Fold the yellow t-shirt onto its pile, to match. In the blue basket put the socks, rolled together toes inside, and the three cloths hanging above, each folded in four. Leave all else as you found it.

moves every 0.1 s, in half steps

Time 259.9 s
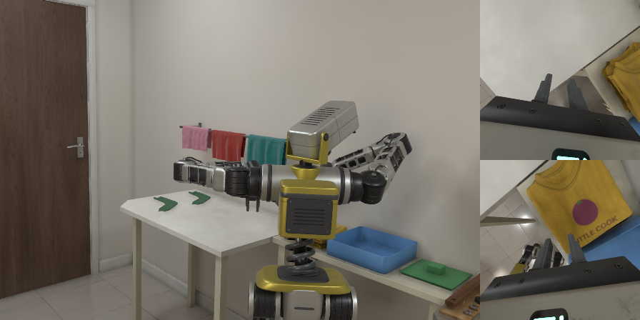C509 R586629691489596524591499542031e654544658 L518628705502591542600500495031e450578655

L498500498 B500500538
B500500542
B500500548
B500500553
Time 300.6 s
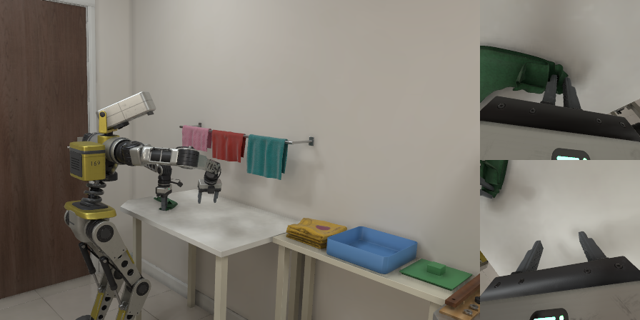C509 R463640780486591540594500533071e450571692 L403661808500600500484500401009e352598858

L499506508
L500506506500500500497
L501506508
L501506508
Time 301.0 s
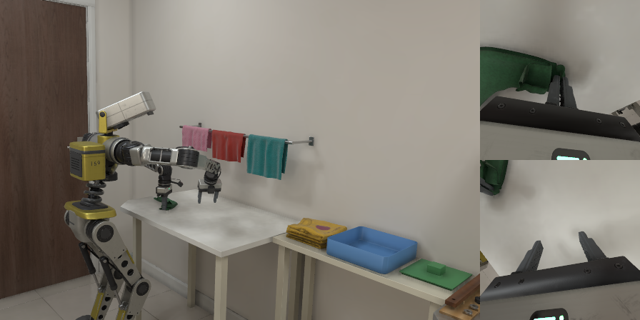C509 R463640780486591540594500533071e450571692 L403661808500600500484500401004e352598858

L501506508
L499506508
hold
hold
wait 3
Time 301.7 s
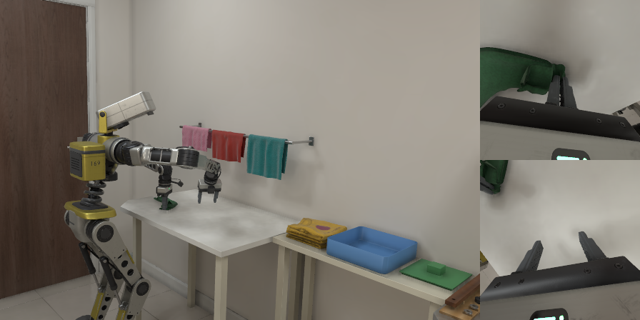C509 R463640780486591540594500533071e450571692 L403661809500600500484500401004e352597859

L500494502
L500486504500500502500
L500476504494500502500
L500470504488500503500
